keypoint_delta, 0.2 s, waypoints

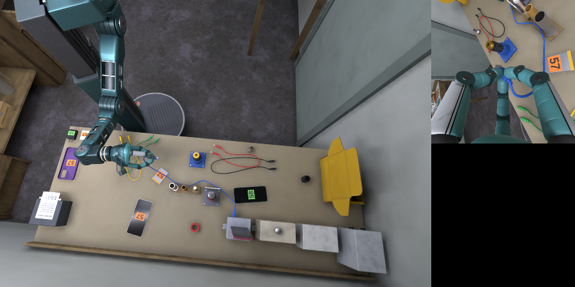R -264 892 213, 81 59 2, -59 81 -2, 5, tips 0 -9 151, 9 5 151, -10 6 151. Base. Camera 1072, 1 95 30, 100 -1 0

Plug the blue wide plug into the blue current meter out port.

R500500500497504500503497500t500503499i484495491m515495492 B532499475
